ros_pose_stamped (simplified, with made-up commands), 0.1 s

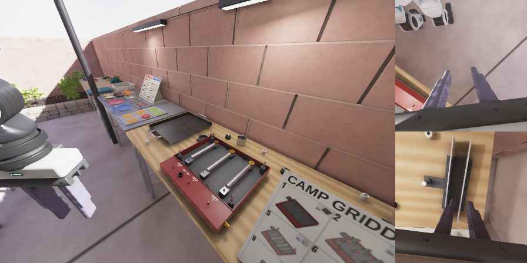R 262 -625 1009, 0 0 -100, -83 -55 0, 26. L 330 270 1065, 0 0 -100, 0 100 0, 47. Base. Camera 160 -3 1378, 85 -3 -52, -3 -100 0
right_pose: {position: {x: 0.2622, y: -0.6252, z: 1.0085}, orientation: {x: 0.881, y: -0.473, z: -0.002, w: 0.001}}
right_gripper: {position: 0.0261}
left_pose: {position: {x: 0.3304, y: 0.2699, z: 1.0648}, orientation: {x: 0.000, y: 1.000, z: 0.001, w: 0.002}}
left_gripper: {position: 0.0465}
base: {forward: 0.0000, left: 0.0000, turn_left: 0.000}

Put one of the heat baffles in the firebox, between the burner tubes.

right_pose: {position: {x: 0.2641, y: -0.6283, z: 0.9955}, orientation: {x: 0.879, y: -0.476, z: -0.002, w: 0.001}}
left_pose: {position: {x: 0.3304, y: 0.2699, z: 1.0648}, orientation: {x: 0.000, y: 1.000, z: 0.002, w: 0.002}}
